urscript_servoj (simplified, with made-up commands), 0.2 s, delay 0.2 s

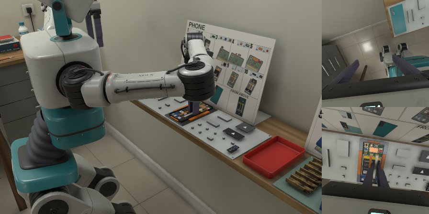R joints 99 41 -92 104 -83 92 -128, 450 -174 23, 0 0 -100, 17 -99 0, 13. L joints 149 69 -97 127 -42 114 -113, 235 281 218, 0 0 -100, 0 -100 0, 128. Torso joints 212. Base. Camera -88 -1009 569, 38 79 -47, 89 -45 -4
right: servoj([1.7231, 0.7198, -1.6084, 1.8067, -1.4436, 1.6041, -2.2265])
right: rq_move(228)
left: servoj([2.6082, 1.2061, -1.6996, 2.2155, -0.7254, 1.9830, -1.9704])
left: rq_move(0)
set_torso([0.212])
set_base([0.000, 0.000, 0.0000])

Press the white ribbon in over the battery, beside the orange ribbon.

right: servoj([1.7489, 0.6927, -1.6292, 1.8079, -1.4240, 1.5919, -2.2006])
left: servoj([2.6095, 1.2040, -1.6988, 2.2126, -0.7235, 1.9845, -1.9700])
set_torso([0.211])
